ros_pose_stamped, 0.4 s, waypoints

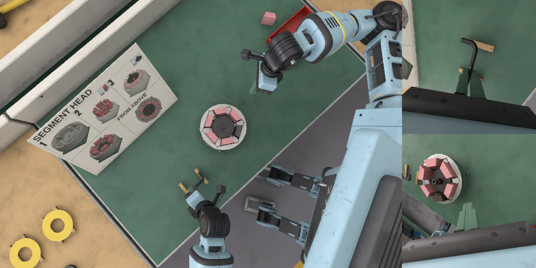R 371 -331 160, 13 32 -94, 16 -94 -30, 0. L 467 52 50, 43 -26 -86, -75 43 -50, 7. Base. Camera 470 -53 1042, 3 -10 -99, -96 -30 0
right_pose: {position: {x: 0.3715, y: -0.3314, z: 0.1601}, orientation: {x: -0.982, y: -0.071, z: -0.079, w: 0.156}}
right_gripper: {position: 0.0000}
left_pose: {position: {x: 0.4666, y: 0.0519, z: 0.0505}, orientation: {x: -0.481, y: 0.837, z: -0.227, w: 0.126}}
left_gripper: {position: 0.0068}
base: {forward: 0.0000, left: 0.0000, turn_left: 0.000}

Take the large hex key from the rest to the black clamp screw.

right_pose: {position: {x: 0.3714, y: -0.3315, z: 0.1600}, orientation: {x: -0.982, y: -0.071, z: -0.078, w: 0.156}}
left_pose: {position: {x: 0.4668, y: 0.0521, z: 0.0795}, orientation: {x: -0.481, y: 0.837, z: -0.227, w: 0.126}}
left_gripper: {position: 0.0000}
base: {forward: 0.0000, left: -0.0001, turn_left: 0.000}
